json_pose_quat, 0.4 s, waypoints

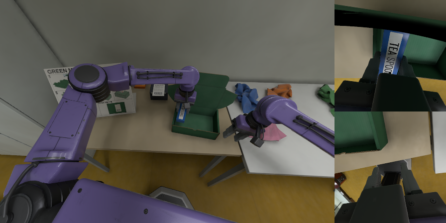R 431 -204 127, -1 24 -97, 4 -97 -24, 44. L 536 30 121, -1 1 -100, -2 -100 -1, 41. Base. Head 13 52. Camera 124 17 617, 60 14 -78, 23 -97 0
{"right": {"position": [0.431, -0.204, 0.127], "rotation": [0.120, -0.993, -0.018, 0.002], "gripper": 0.044}, "left": {"position": [0.536, 0.030, 0.121], "rotation": [0.006, -1.000, 0.012, 0.004], "gripper": 0.041}, "base": [0.000, 0.000, 0.000], "head": [0.233, 0.901]}

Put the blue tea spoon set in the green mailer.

{"right": {"position": [0.431, -0.203, 0.127]}, "left": {"position": [0.549, 0.015, 0.036], "rotation": [0.003, -1.000, -0.015, -0.002], "gripper": 0.037}}
